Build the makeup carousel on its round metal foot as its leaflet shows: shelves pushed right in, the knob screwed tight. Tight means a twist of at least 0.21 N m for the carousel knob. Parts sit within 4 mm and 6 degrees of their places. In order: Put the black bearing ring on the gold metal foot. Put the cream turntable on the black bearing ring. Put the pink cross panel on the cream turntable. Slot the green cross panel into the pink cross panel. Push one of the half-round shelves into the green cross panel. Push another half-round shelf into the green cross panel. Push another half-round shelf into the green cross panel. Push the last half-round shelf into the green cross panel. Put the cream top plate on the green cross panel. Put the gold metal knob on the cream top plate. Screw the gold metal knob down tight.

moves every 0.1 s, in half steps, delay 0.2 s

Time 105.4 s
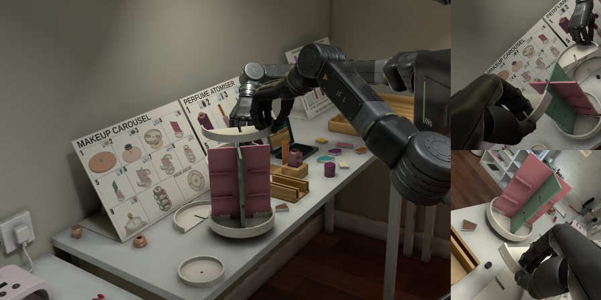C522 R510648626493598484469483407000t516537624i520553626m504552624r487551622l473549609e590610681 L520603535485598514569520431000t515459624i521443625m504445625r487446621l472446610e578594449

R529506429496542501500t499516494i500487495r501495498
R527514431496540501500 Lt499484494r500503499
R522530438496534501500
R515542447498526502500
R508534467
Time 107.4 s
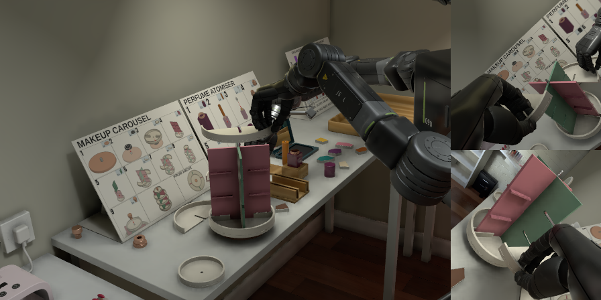C522 R516656601481596480441472424000t516537624i521553626m505552624r487550622l473549609e595611683 L520603535485598514569520431000t515460624i521443625m504445625r487445622l472446610e578594449

R504496468
R505494462
R505496464
R504496468t498516494r502494497
R503496474
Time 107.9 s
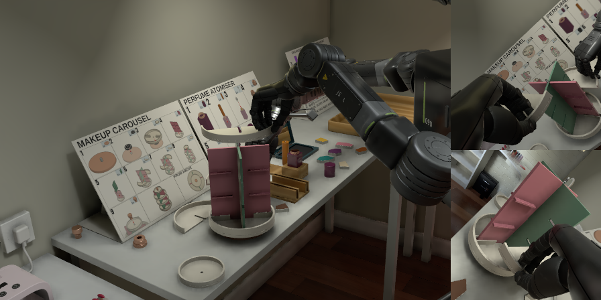C522 R517656594481596480441472424000t516537624i521553626m505552624r487550622l473549609e591613681 L520603535485598514569520431000t515460624i521443625m504445625r487445622l472446610e578594449

R503498480
R504500484
R504500484
R504496482
R503494480
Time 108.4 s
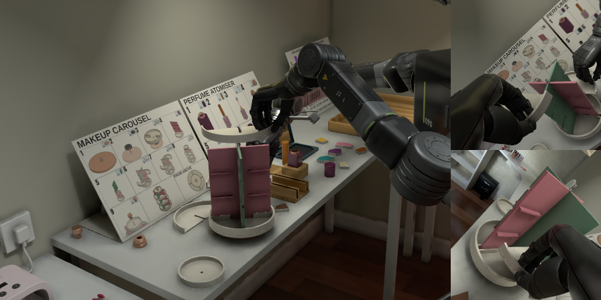C522 R517656589481596480441472424000t516537624i521553626m505552624r488550622l473549609e588615679 L520603535485598514569520431000t515460624i521443625m504445625r487445622l472446610e578594449

R503494478498500502500
R503496478
R505496478t497516494m499499500r501495497
R505496480498500500500
R504496484
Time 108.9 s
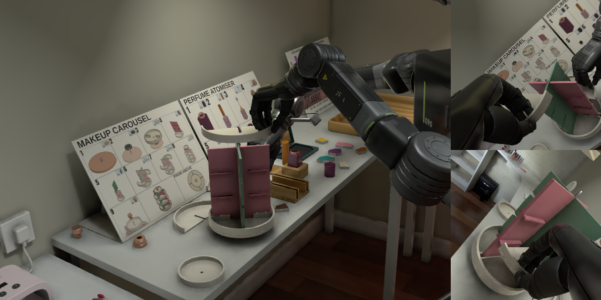C522 R517656585480596479441472424001t516537624i521553626m504552624r488550622l473549609e586617677 L520603535485598514569520431000t515460624i521443625m504445625r487445622l472446610e578594449

R502496488500500502500
R501498490
R503500492499500504500
R504504497499500504500
R504504499499500504500
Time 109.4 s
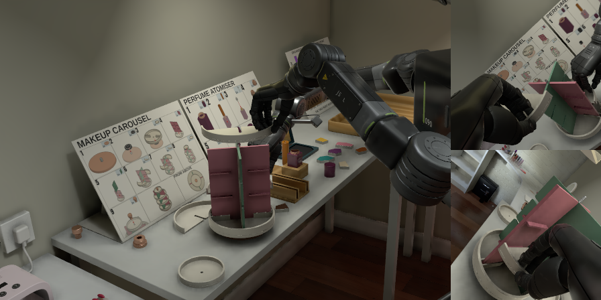C522 R517656582480596479441471425001t516537624i521553626m503552625r488550622l473549609e585618675 L520603535485598514569520431000t515460624i521443625m504445625r487445622l472446610e578594449

R504504499499500504500
R502500498502500502500
R500496498502500498500
R501492496503498496500 Lt500484494i499512495r501504498
R501490496503498496500
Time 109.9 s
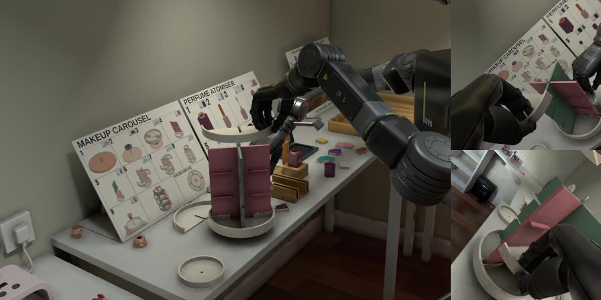C522 R518657582478595479442470425001t516537624i521553626m503552625r488551622l473549609e585619675 L520603535485598514569520431000t515460624i521443625m504445625r487445622l472446610e578594449

R501492494
R501494492
hold
hold
hold
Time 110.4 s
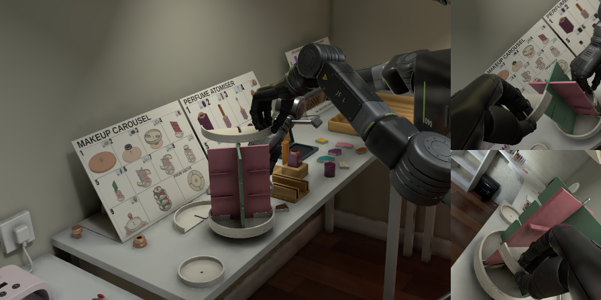C522 R517656581480596480442472424001t516537624i521553626m503552625r488550622l473549609e583618674 L520603535485598514569520431000t515460624i521443625m504446625r487446621l472446610e578594449

R500496498500496498500
R498496498501494496500
R498496498500494498500
hold
L502498498
Rt496516494r501496498
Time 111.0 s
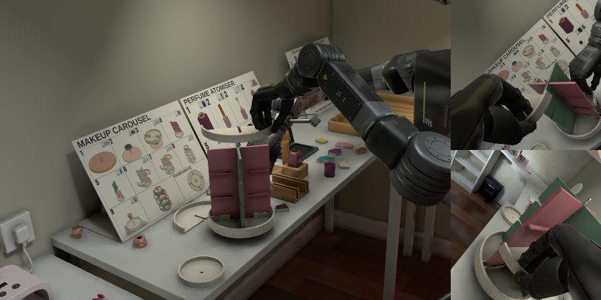C522 R517656581483596480443473422001t516537624i521553626m504552625r488550621l473549609e582618674 L520603535485598514569520431000t515460624i521443625m504446625r487446621l472446610e578594449

hold
Rt498508498i500493498r500498499
Rt501500500i500499500m500499500r499500500
Rt500499500i500501500m500501500r500501500l500501500
Rt500499499i500502499m500502500r500502500l500502500
Rt499499499i500503500m500504500r500503500l500503500
R502498498t499498500i500503500m500504500r500503500l500504500
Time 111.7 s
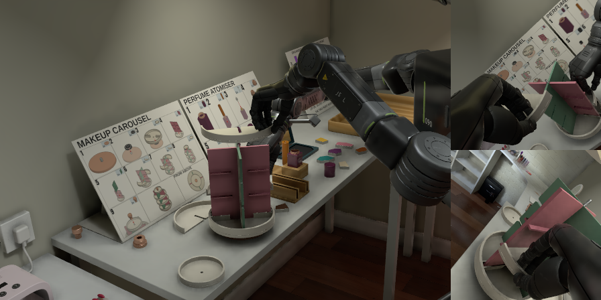C522 R517656581482596479444473422005t516534624i521555626m504552625r488551621l473550609e583618674 L520603535485598514569520431000t515460624i521443625m504446625r487446621l472446610e578594449

Rt499493500i500509499m500509500r500511500l500510500
Ri500507499r500508500l500514500
Rt500497500r500508500l500510500
Rt500501500i500501500l500506500
R504492501t500503500m500501500
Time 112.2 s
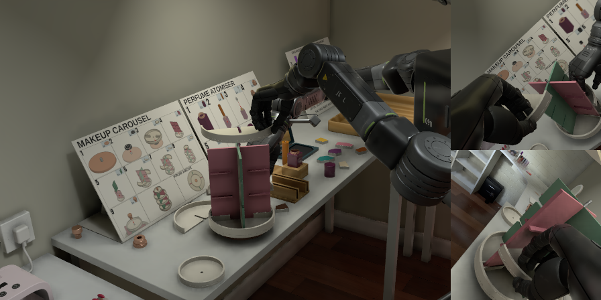C522 R517656580482596479444473422020t515528624i521564625m503562625r488562621l473564609e582618674 L520603535485598514569520431000t515460624i521443625m504446625r487446621l472446610e578594449

R506482503
R509472507
R513468512
R521470525
R535476543
